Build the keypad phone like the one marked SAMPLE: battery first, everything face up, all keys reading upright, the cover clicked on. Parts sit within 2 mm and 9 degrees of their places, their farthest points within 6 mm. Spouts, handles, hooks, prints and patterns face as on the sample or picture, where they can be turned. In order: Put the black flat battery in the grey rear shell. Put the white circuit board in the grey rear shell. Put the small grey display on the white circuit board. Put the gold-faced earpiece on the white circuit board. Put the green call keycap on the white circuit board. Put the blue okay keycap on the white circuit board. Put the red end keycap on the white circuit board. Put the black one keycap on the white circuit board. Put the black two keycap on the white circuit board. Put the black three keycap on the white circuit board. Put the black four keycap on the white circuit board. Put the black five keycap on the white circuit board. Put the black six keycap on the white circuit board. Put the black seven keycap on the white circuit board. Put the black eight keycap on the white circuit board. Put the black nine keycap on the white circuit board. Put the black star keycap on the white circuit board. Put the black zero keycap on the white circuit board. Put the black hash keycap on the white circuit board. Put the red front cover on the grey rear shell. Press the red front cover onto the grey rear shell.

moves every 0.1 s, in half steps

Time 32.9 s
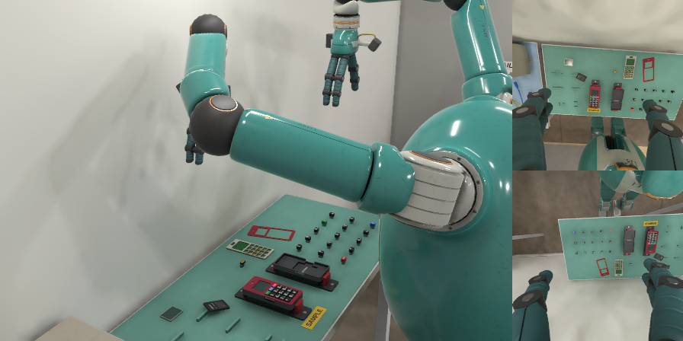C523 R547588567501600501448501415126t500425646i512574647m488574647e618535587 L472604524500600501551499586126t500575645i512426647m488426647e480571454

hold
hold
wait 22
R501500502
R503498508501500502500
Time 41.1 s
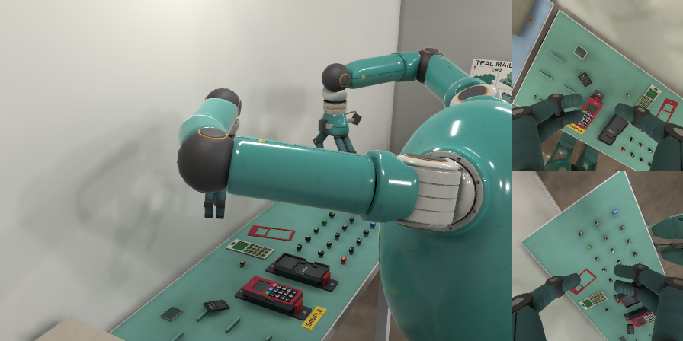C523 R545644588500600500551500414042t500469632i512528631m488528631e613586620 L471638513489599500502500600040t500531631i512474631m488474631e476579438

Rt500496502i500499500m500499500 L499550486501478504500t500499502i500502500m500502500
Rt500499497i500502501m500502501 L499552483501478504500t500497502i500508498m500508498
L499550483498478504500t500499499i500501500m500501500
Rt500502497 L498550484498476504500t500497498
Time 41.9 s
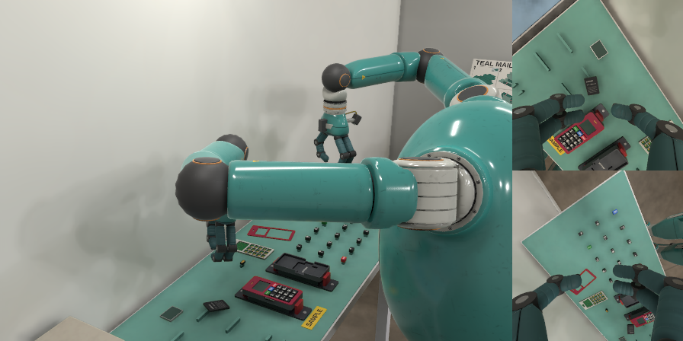C523 R545644588500600500551500414039t500471629i512527630m488527630e613586620 L471660506483598494468500595033t500526630i512476630m488476630e475589436

L499550486498478504500
L499552486498478504500
L498550484498480504500
L498550487498482504500
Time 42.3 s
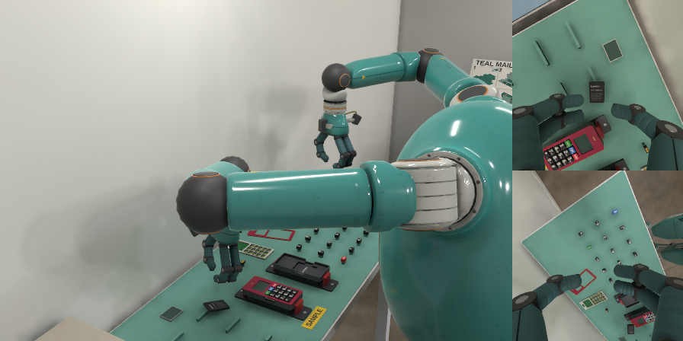C523 R545644588500600500551500414040t500471629i512528630m488528630e613586620 L470671502481598490453500588034t500526630i512475630m488475630e475595436

L500550493498488501500e502520509
L501550494498492501500
L500548497
L502544499
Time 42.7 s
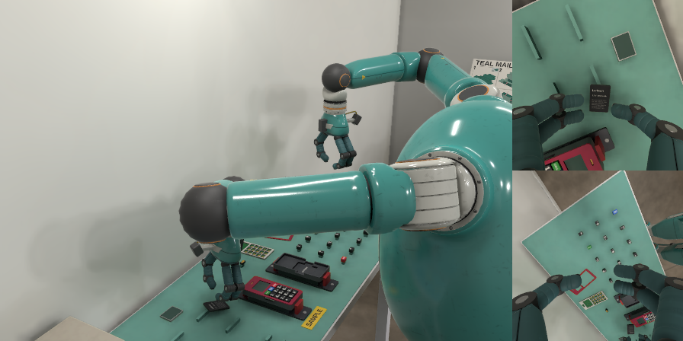C523 R545644588500600500551500414040t500471629i512528630m488528630e613586620 L470682501481597487447501585034t500526630i512475631m488475630e475601438

L500530500
L500520500
L500510500
L500504500
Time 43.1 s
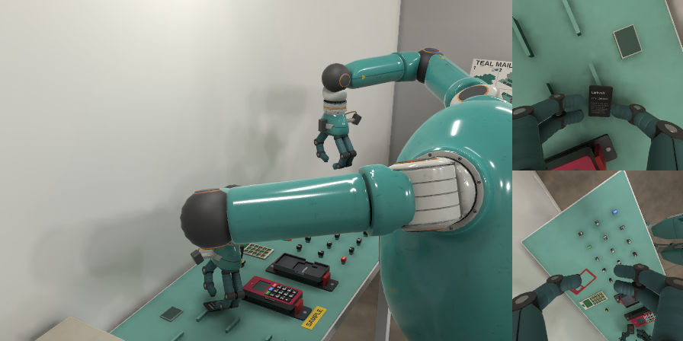C523 R545644588500600500551500414040t500471629i512528630m488528630e613586620 L470687501481597487447501585034t500526630i512475631m488475630e476603439

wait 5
L498500501
L496502501501500502500
L494508502
L496514501
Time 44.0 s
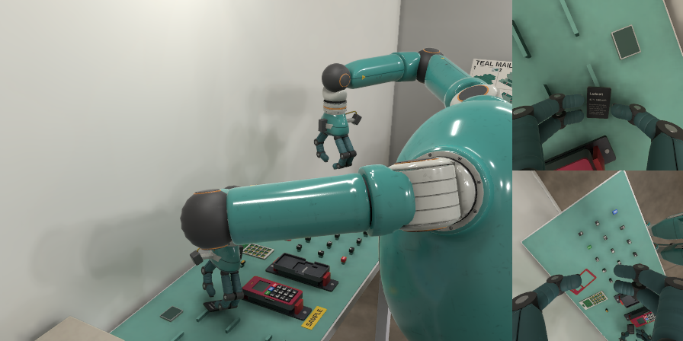C523 R545644588500600500551500414040t500471629i512528630m488528630e613586620 L470688501480597488447500585034t500526630i512475631m488475631e476604439

L498514501
L500512500
hold
L500502500t500495500i500504500m500504500
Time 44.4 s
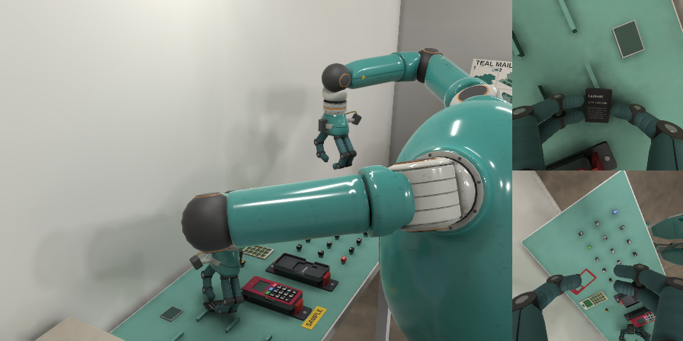C523 R545644588500600500551500414040t500471629i512528630m488528630e613586620 L469690501480597488447500585034t500526630i512475631m488475631e476606439

Li500505500m500505500
Li500505500m500505500
Lt500502500i500501500m500501500
Lt500500499i500501499m500501499
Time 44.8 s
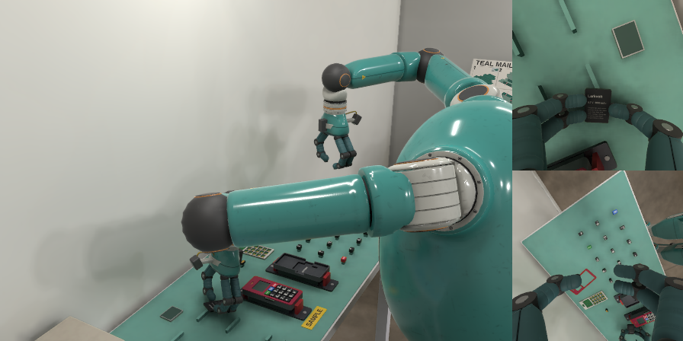C523 R545644588500600500551500414040t500471629i512528630m488528630e613586620 L469690501480597488447500585028t500523630i512478631m488478631e476605439

Lt500498498i500502499m500502499
Lt500497498i500503499m500503499
L501492502
L499482506502500499500t500497499
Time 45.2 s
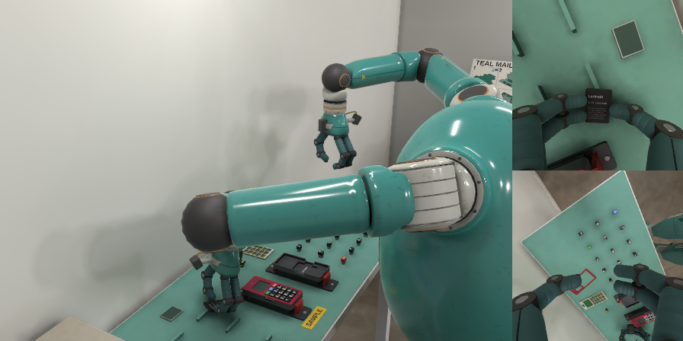C523 R545644588500600500551500414040t500471629i512528630m488528630e613586620 L470690501480597488447500585027t500523629i512479630m488479630e476605439

L497464522504500495500
L493456543506500491500
L490468576509500486500
L487490598511500482500
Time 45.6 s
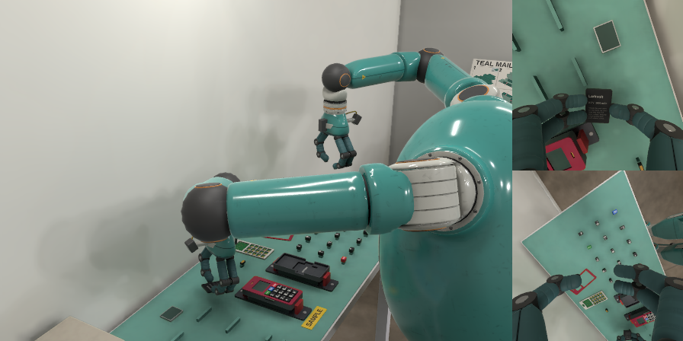C523 R545644588500600500551500414040t500471629i512528630m488528630e613586620 L468682511487599492447500585027t500524629i512479630m488479630e476603444

L488518600511500482500
L490536586511500482500
L493542553509500488500
L495536526505500496500
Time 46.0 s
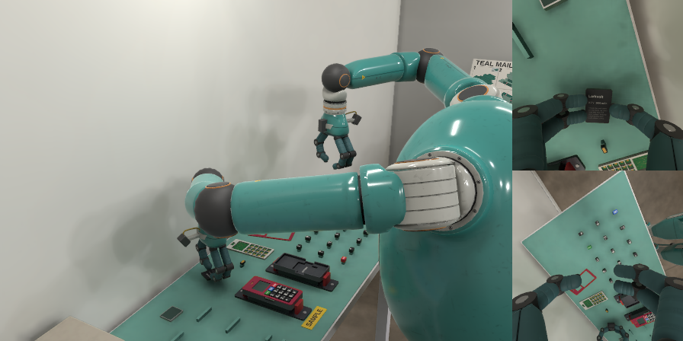C523 R545644588500600500551500414040t500471629i512528630m488528630e613586620 L466688529500600499447501585027t500524630i512479630m488479630e479610459

L499524508
hold
hold
L499500498
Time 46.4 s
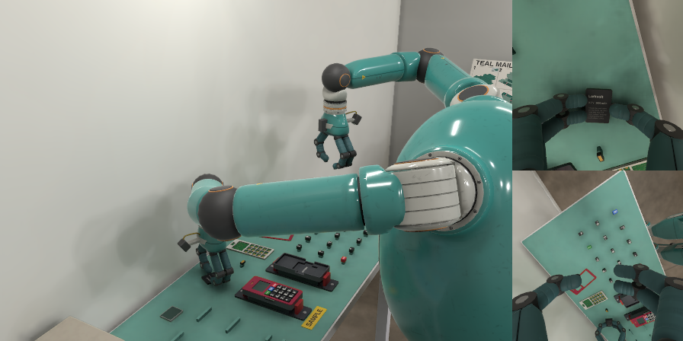C523 R545644588500600500551500414040t500471629i512528630m488528630e613586620 L466691530500600500447500585027t500524630i512479630m488479630e480612460

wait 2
L500500500t500497499i500502499m500502499
Lt500499500i500501500m500501500
Lt500501500i500499500m500499500
Lt500502500i500498500m500498500
Lt500503500i500496500m500496500
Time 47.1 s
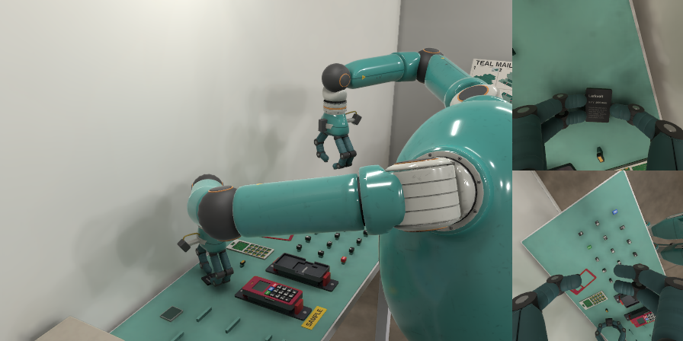C523 R545644588500600500551500414040t500471629i512528630m488528630e613586620 L466691530500600500447500585030t500525630i512478631m488478631e480612460

hold
hold
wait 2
L500496500500502500500
L500490500500504500500
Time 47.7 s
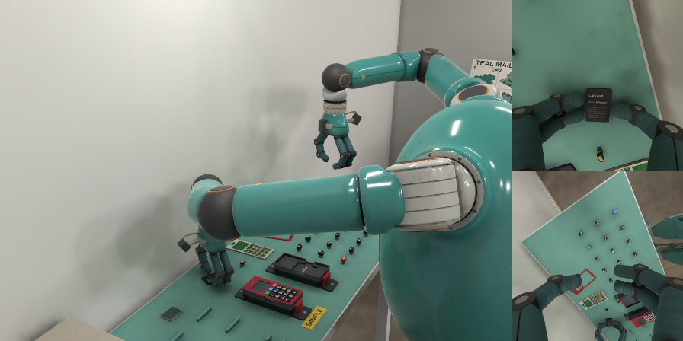C523 R545644588500600500551500414040t500471629i512528630m488528630e613586620 L466691530500600500448500585034t500526630i512475631m488475631e480612460

L498484501500518500500
L500484500500536500500t500503500i500497500m500497500
L500490500500560500500t500508501i500492501m500492501
L500496500500582500500
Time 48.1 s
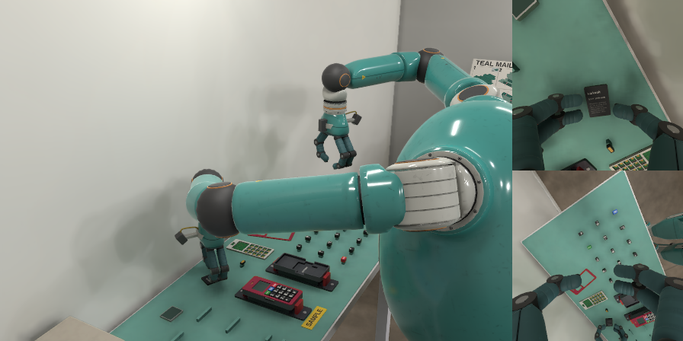C523 R545644588500600500551500414040t500471629i512528630m488528630e613586620 L466688530500600500472500596040t500530630i512472631m488472631e479610459

L500498500500596500500i500495501m500495501
L500500500500600500500
L500500500500602500500
L500500500500598500500
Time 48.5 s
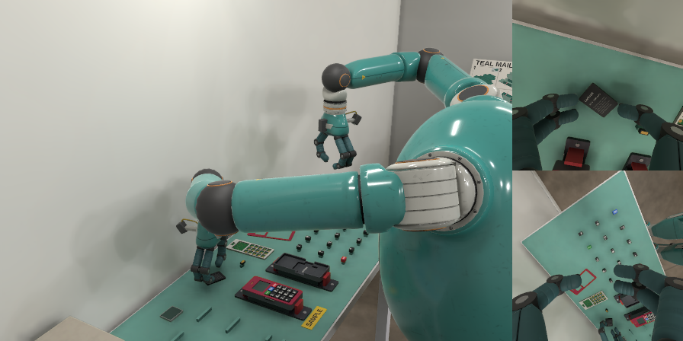C523 R545644588500600500551500414040t500471629i512528630m488528630e613586620 L466688530499600500544500590050t500534631i512467632m488467632e479609460

L500500500500588500500
L500502500499570498500
L500504500499544498500
L500506500500522500500
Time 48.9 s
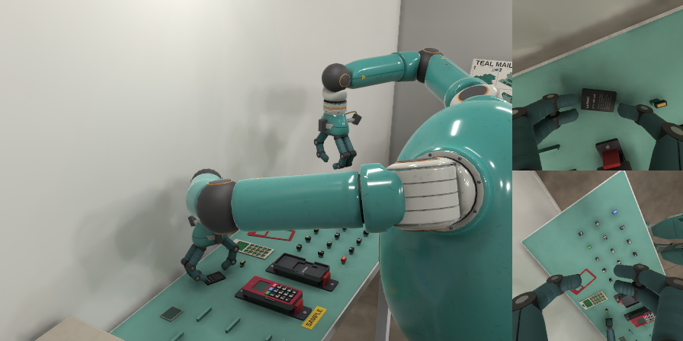C523 R545644588500600500551500414040t500471629i512528630m488528630e613586620 L466688530500600500583500556050t500535631i512467632m488467632e479609460

hold
hold
hold
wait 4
L501502502
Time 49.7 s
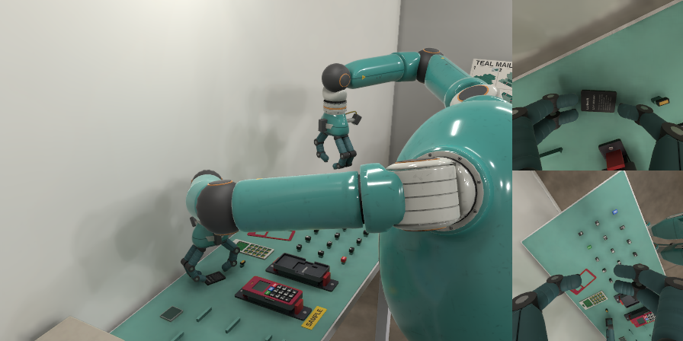C523 R545644588500600500551500414040t500471629i512528630m488528630e613586620 L466689530500600500585500553050t500535631i512467632m488467632e480609460

L501504502
L501510502
L500514500
L500512500
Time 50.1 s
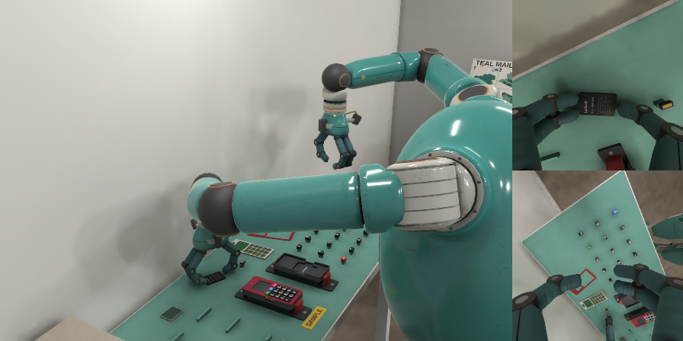C523 R545644588500600500551500414040t500471629i512528630m488528630e613586620 L466691530500600500585500553050t500535631i512467632m488467632e480610461

Lt500495499i500504499m500504499
L500502500t500494499i500505499m500505499
hold
Li500501499m500501499
Lt500495498i500502499m500502499
Lt500494498i500503499m500503499
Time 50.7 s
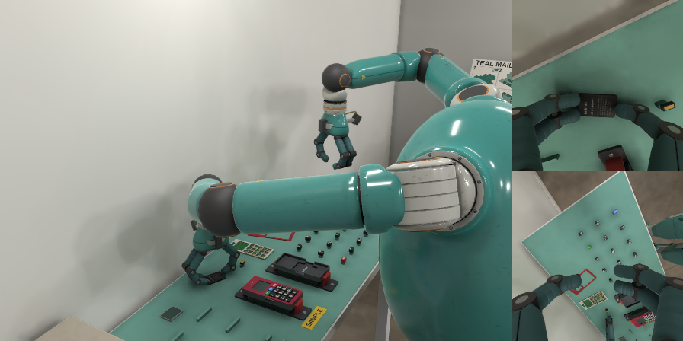C523 R545644588500600500551500414040t500471629i512528630m488528630e613586620 L466692530500600500585500553043t500531630i512470631m488470631e480611461

L500500500
L500492500
L503480500502502499500
L516458501502510499500
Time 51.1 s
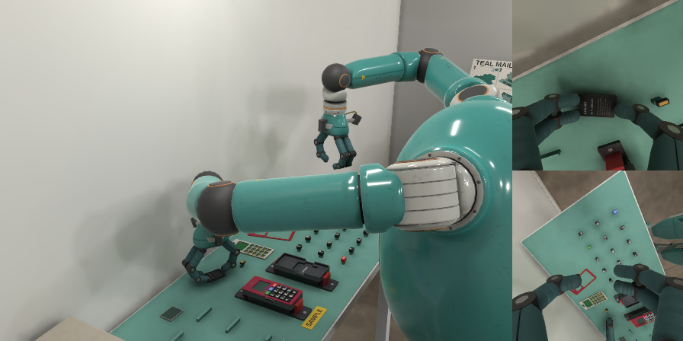C523 R545644588500600500551500414040t500471629i512528630m488528630e613586620 L467689530500600500585500552043t500530630i512470631m488470631e480610460

L536446498500522500500
L570450497500542500500
L600468496500558500500
L623484497500570500500
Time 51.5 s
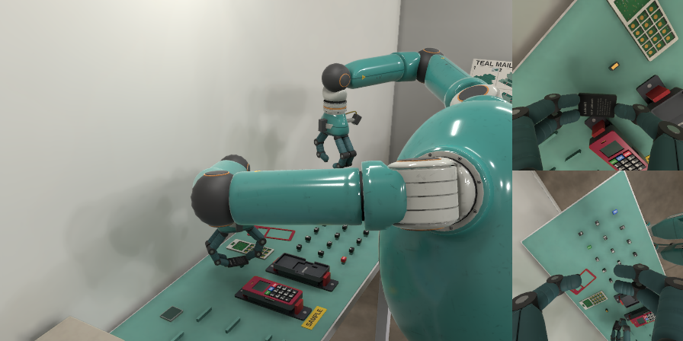C523 R545644588500600500551500414040t500471629i512528630m488528630e613586620 L481680530500600501597500526043t500530630i512470631m488470631e478604457

L632494495499576498500
L632500495499578498500e507494532
L628500496499576498500
L608504496499562498500
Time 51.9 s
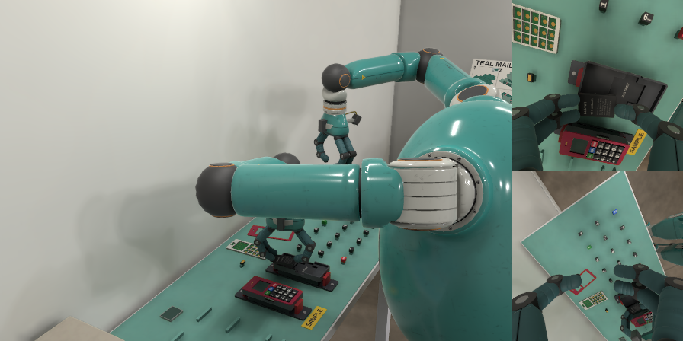C523 R545644588500600500551500414040t500471629i512528630m488528630e613586620 L512679529500600500593500463043t500530630i512470631m488470631e479603463

L579504498500544500500
L543508497500526500500
L517506499499512498500
L506504501
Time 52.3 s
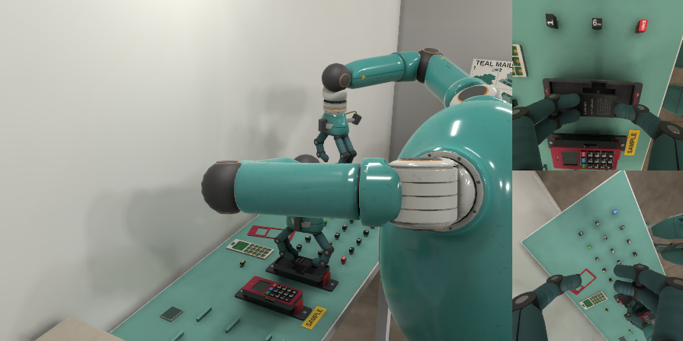C523 R545644588500600500551500414040t500471629i512528630m488528630e613586620 L521681529500600500585500447043t500530630i512470631m488470631e481604468

hold
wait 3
L500502500
L502504499501500502500
L503508500502500503500
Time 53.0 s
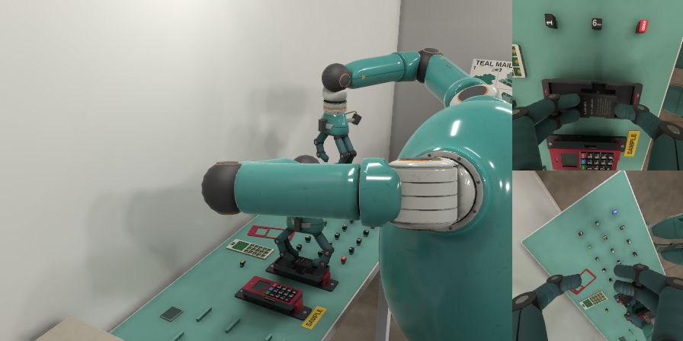C523 R545644588500600500551500414040t500471629i512528630m488528630e613586620 L521681529500600500585500448043t500530630i512470631m488470631e481604469

L503512500
L500514500
L500514500
L500510500
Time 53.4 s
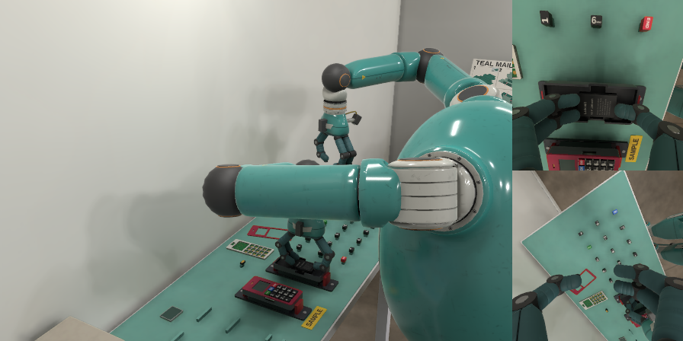C523 R545644588500600500551500414040t500471629i512528630m488528630e613586620 L521684529499600501585501448043t500530630i512470631m488470631e482606469

L500506500
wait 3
Lt500497499i500502499m500502499
Lt500499500i500501500m500501500
Lt500502500i500498500m500498500
Lt500503500i500497502m500497502
Lt500504500i500496502m500496502
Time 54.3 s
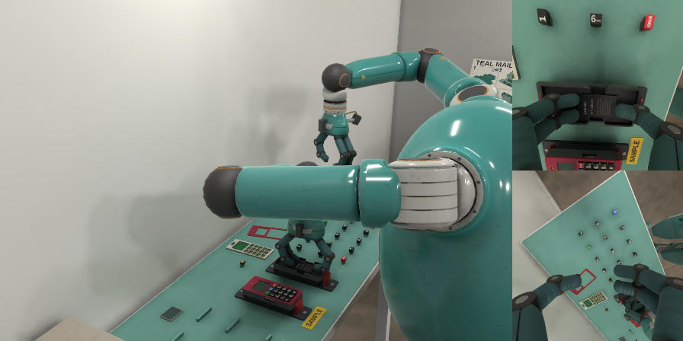C523 R545644588500600500551500414040t500471629i512528630m488528630e613586620 L521685529499600501585501448046t500531630i512468631m488468631e482606469

Li500498501m500498501
hold
hold
L500500500
L500496500m500499500
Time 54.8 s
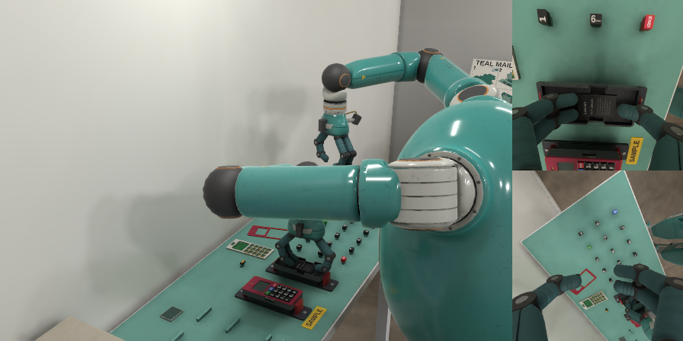C523 R545644588500600500551500414040t500471629i512528630m488528630e613586620 L521684529499600501585501448050t500534630i512467632m488467632e482606469

L500494500
L500492500t500500501
L500494500m500501500
L498496501
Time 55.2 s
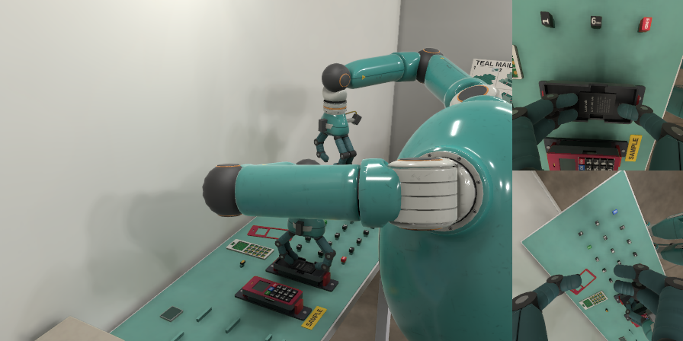C523 R545644588500600500551500414040t500471629i512528630m488528630e613586620 L521683529499600501585502448051t500534631i512467632m488466632e482605469

L498498501499498498500
hold
hold
hold
Lt500495498i500505498m500505498
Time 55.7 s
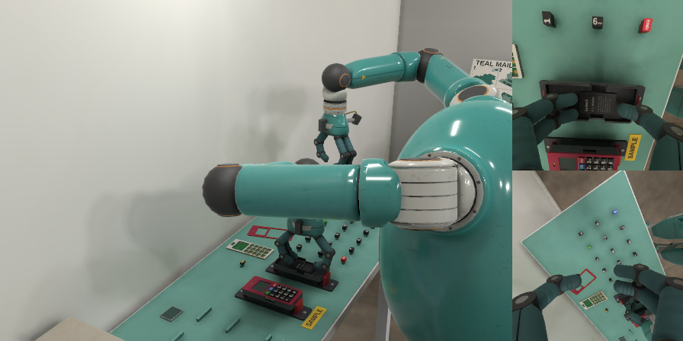C523 R545644588500600500551500414040t500471629i512528630m488528630e613586620 L521683529499600500586501448050t500534631i512467632m488467632e482605469

hold
Lt500496499
Lt500497500i500504500m500504500
Lt500496500i500501500m500501500
